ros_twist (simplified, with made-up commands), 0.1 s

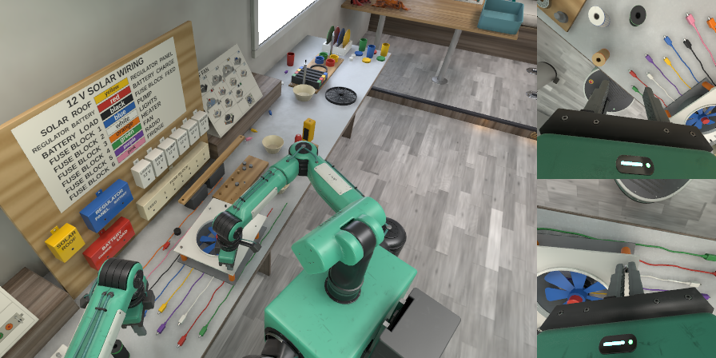R 444 12 95, 1 2 -100, -58 81 2, 8. L 409 334 253, 0 0 -100, 76 -65 -1, 56. Base. Camera -97 416 1160, 48 -52 -70, -73 -68 1

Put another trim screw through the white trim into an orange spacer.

right_twist: {linear: {x: 0.000, y: 0.000, z: -0.032}, angular: {x: 0.00, y: 0.00, z: 0.00}}
right_gripper: {position: 0.000}
left_twist: {linear: {x: 0.000, y: 0.000, z: 0.000}, angular: {x: 0.00, y: 0.00, z: 0.00}}
left_gripper: {position: 0.056}
cmd_vel: {linear: {x: 0.000, y: 0.000}, angular: {z: 0.00}}
